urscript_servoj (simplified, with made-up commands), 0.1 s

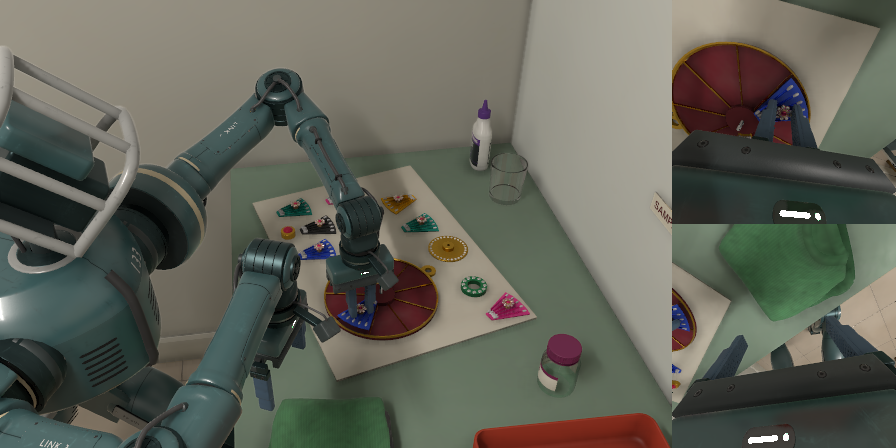R joints 103 8 -83 100 -75 97 -86, 349 45 153, 0 0 -100, 0 -100 0, 110. L joints -46 117 39 120 101 -72 -5, 384 307 43, 1 1 -100, -79 -62 -1, 21. Torso joints 150. Base. Camera 672 -567 963, -28 73 -62, 94 33 -3
right: servoj([1.8063, 0.1408, -1.4401, 1.7507, -1.3106, 1.6865, -1.5011])
right: rq_move(0)
left: servoj([-0.8041, 2.0450, 0.6726, 2.0867, 1.7602, -1.2532, -0.0942])
left: rq_move(206)
set_torso([0.150])
set_base([0.000, 0.000, 0.0000])

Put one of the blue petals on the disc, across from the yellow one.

left: servoj([-0.8182, 2.0470, 0.6646, 2.0902, 1.7463, -1.2353, -0.0877])
left: rq_move(213)
